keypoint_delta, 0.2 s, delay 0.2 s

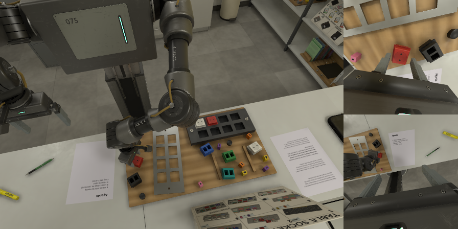R -402 506 303, 0 100 0, -98 0 -20, 110. L -209 866 329, 0 100 0, -35 0 -94, 54. Base. Camera 935, -4 84 55, 100 4 0

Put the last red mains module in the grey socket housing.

R500500500 L500518500500499500500499500 B500500500
